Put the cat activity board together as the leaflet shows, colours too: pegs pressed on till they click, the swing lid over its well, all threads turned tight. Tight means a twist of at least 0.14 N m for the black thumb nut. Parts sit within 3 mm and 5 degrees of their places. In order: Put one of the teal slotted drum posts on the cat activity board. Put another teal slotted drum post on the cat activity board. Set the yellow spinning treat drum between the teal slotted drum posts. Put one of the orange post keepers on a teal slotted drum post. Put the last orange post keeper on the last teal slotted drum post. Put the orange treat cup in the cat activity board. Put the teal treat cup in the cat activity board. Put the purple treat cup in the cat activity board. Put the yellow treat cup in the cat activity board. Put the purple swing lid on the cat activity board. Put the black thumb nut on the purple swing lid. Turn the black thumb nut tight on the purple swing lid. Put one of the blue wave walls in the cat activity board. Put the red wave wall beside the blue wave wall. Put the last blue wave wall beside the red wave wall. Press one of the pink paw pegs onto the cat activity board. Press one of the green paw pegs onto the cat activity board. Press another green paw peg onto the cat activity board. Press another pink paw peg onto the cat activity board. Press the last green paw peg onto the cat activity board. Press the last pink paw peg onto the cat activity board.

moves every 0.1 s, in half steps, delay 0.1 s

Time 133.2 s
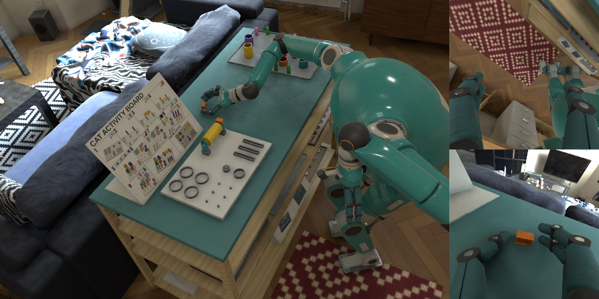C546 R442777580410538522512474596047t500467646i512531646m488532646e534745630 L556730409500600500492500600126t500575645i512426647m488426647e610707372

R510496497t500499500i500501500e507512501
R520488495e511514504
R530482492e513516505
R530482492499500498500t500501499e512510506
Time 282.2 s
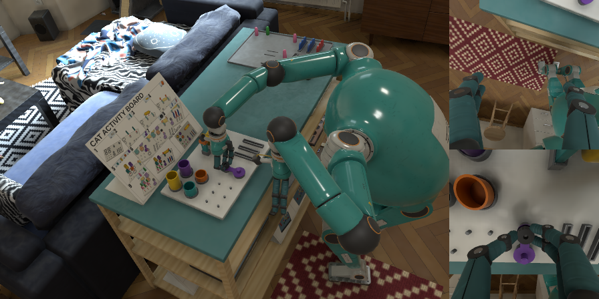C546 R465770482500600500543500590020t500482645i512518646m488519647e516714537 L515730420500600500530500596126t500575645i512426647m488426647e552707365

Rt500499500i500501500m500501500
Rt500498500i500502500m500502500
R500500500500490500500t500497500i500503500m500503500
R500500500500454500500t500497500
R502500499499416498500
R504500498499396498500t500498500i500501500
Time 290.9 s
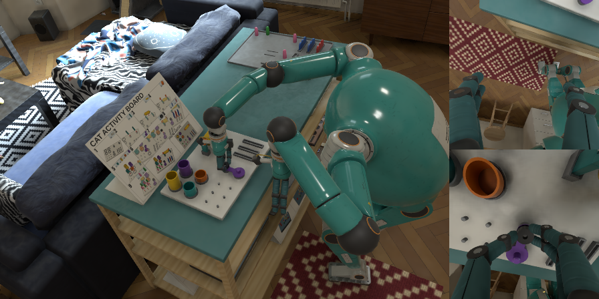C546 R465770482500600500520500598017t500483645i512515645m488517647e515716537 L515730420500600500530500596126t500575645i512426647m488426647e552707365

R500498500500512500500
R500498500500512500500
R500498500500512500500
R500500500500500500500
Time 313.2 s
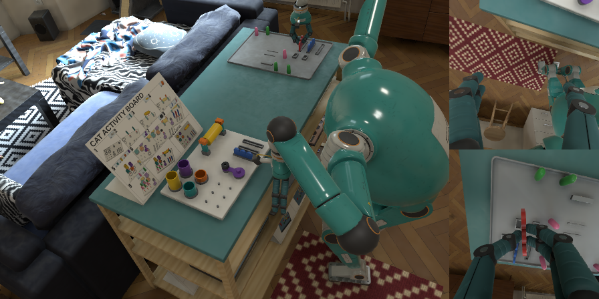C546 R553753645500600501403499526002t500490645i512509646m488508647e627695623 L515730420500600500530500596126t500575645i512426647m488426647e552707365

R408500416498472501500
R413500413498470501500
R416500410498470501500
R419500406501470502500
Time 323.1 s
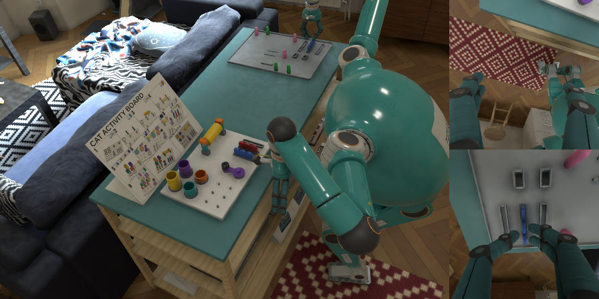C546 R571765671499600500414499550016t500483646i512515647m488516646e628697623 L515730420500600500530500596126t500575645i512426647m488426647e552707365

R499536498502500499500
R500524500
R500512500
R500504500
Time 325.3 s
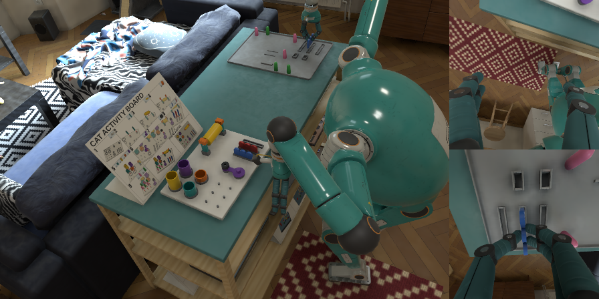C546 R570764670500600501413499549002t500490645i512509647m488510646e628696623 L515730420500600500530500596126t500575645i512426647m488426647e552707365

R439452447500480500500
R422462431500474500500
R414474419500472500500e465516524
R413486413498470501500
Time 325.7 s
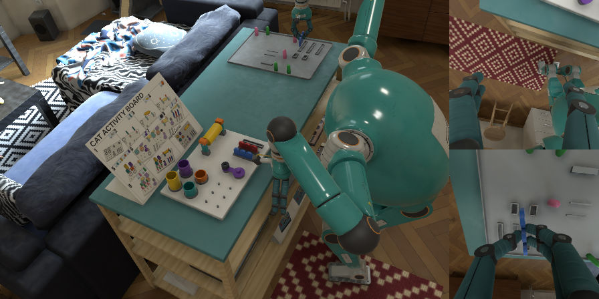C546 R555754657499600501406499535002t500490645i512509647m488509646e625696624 L515730420500600500530500596126t500575645i512426647m488426647e552707365

R414494410498470501500
R417498407500470500500
R420498403500470500500
R422500402498468501500
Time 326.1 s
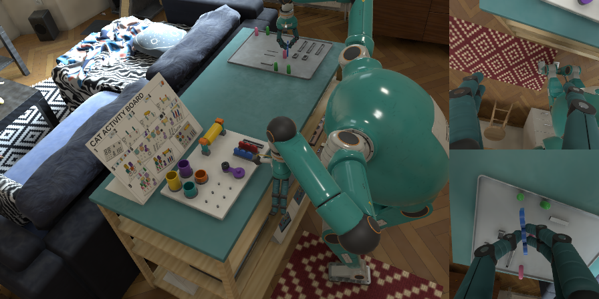C546 R537753637499600501401499513002t500490645i512509647m488509646e614700630 L515730420500600500530500596126t500575645i512426647m488426647e552707365

R425500401498468501500
R430500396500468500500
R433500395500468500500
R436500391499468503500e402520499
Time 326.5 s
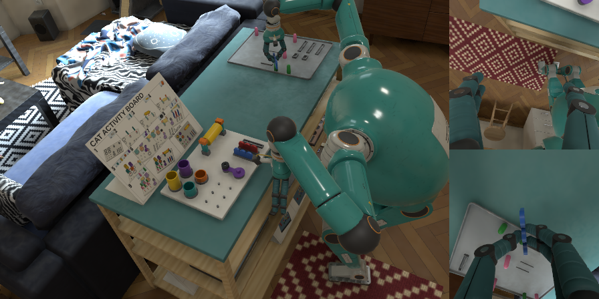C546 R521753615499600501401499489002t500490645i512509647m488509646e596705634 L515730420500600500530500596126t500575645i512426647m488426647e552707365

R441500391499468503500e400516491
R446500388500468500500e394516483
R450500387500468500500e394512474
R452500383498468501500e397512466
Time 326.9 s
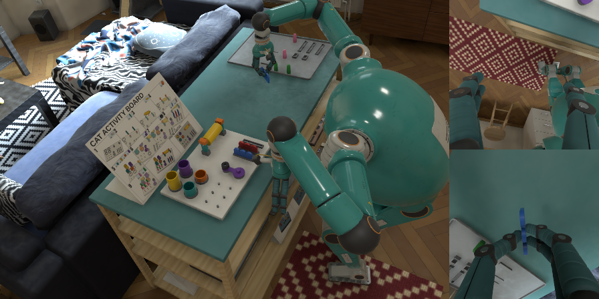C546 R509753591499600500406499466002t500490645i512509647m488509646e574709632 L515730420500600500530500596126t500575645i512426647m488426647e552707365

R457500383498470501500e399508456
R460500381498470501500
R464500380498468501500
R470500379498468501500
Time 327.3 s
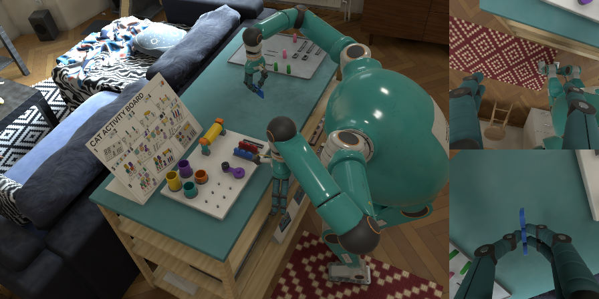C546 R499753565498600499417498445002t500490645i512509647m488509646e551711623 L515730420500600500530500596126t500575645i512426647m488426647e552707365

R474500377500468500500
R476500378501470502500e423494415
R480504376499470503500e430494410
R485506378498470501500e438498410
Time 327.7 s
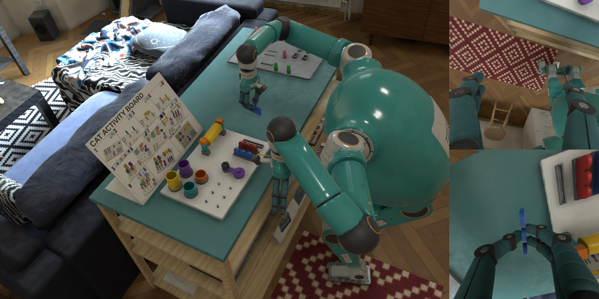C546 R494753539498600499432498427002t500490645i512509647m488509646e532711606 L515730420500600500530500596126t500575645i512426647m488426647e552707365

R491516389498474501500
R494526405498478501500
R496538433498484501500
R498544459498490501500
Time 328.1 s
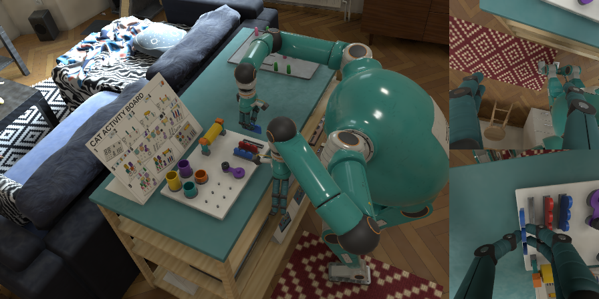C546 R492758516499600498446498416002t500490645i512509647m488509646e520712587 L515730420500600500530500596126t500575645i512426647m488426647e552707365

R499538480
R499526494
R500512500
R501504502
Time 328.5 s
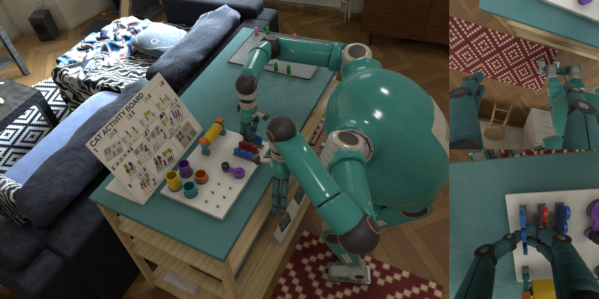C546 R492765512498600498449497414002t500490645i512509647m488509646e518717583 L515730420500600500530500596126t500575645i512426647m488426647e552707365

hold
hold
hold
R500504500
R500506500501502502500
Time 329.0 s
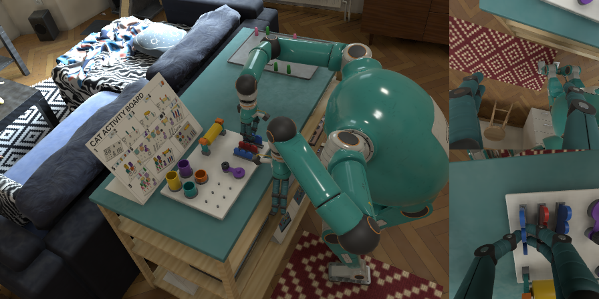C546 R492765512498600497449497414002t500490645i512509647m488509646e518717583 L515730420500600500530500596126t500575645i512426647m488426647e552707365

R500508500504502503500
R499510498504504503500
R499510498
R500508500
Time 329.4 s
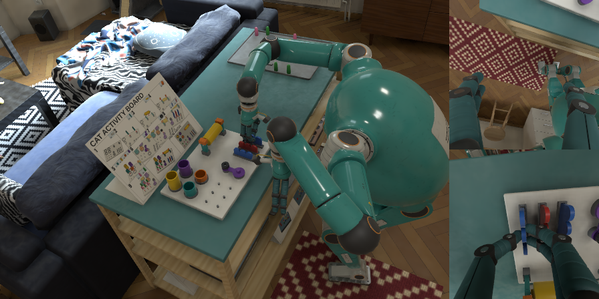C546 R492767512497600499447498415002t500490645i512509647m488509646e518718583 L515730420500600500530500596126t500575645i512426647m488426647e552707365

R500508500
R500508500
R500510500
R500510500
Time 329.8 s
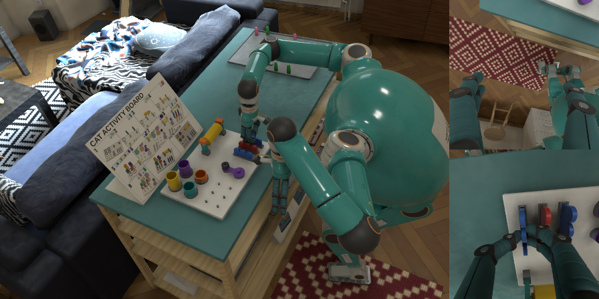C546 R492769512496600499447497415002t500490645i512509647m488509646e518719583 L515730420500600500530500596126t500575645i512426647m488426647e552707365

R498510501
R498500501
hold
R500496500
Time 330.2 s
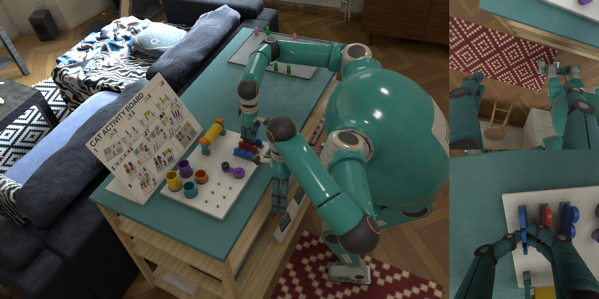C546 R492769512497600499447497415002t500490645i512508647m488509646e518719583 L515730420500600500530500596126t500575645i512426647m488426647e552707365

hold
hold
hold
R500492500
R500486500
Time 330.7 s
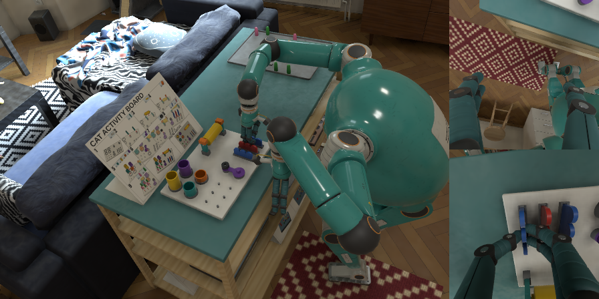C546 R492769512497600499447498415002t500490645i512508647m488509646e518719583 L515730420500600500530500596126t500575645i512426647m488426647e552707365

R500484500
R500486500
R500490500
hold
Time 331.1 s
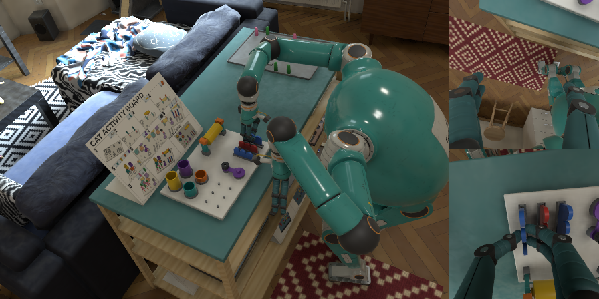C546 R492765512497600499447497415002t500490645i512508647m488509646e518717583 L515730420500600500530500596126t500575645i512426647m488426647e552707365

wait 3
R500502500
R500506500
R500508500498502501500
R500510500
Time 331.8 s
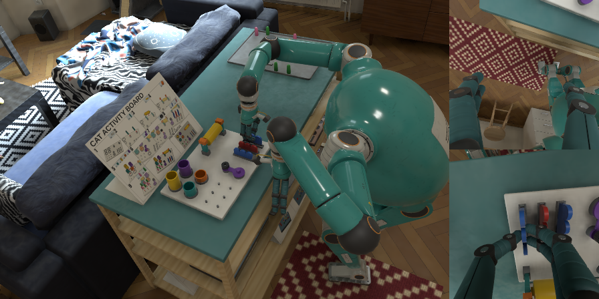C546 R492766512497600499447497415002t500490645i512508647m488509646e518717583 L515730420500600500530500596126t500575645i512426647m488426647e552707365

R500510500
R500508500
R500508500
R500508500
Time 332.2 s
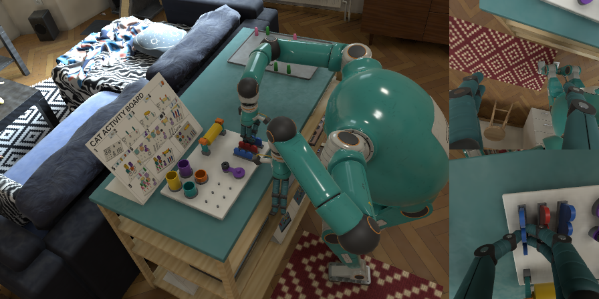C546 R492768512496600498446497416002t500490645i512508647m488509646e518719583 L515730420500600500530500596126t500575645i512426647m488426647e552707365

R500508500
R498510501
R498510501
R498506501497500499500
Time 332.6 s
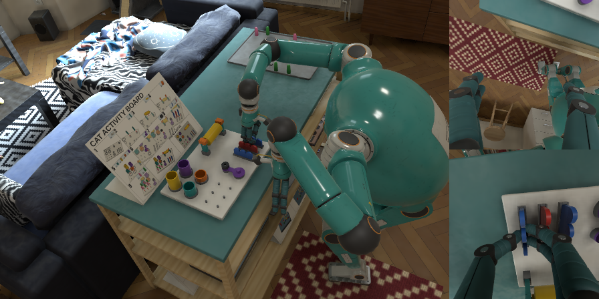C546 R492769512496600499446497416002t500490645i512509647m488509646e518719583 L515730420500600500530500596126t500575645i512426647m488426647e552707365

hold
R500504500500500500500
hold
Rt500507497i500494498m500494498
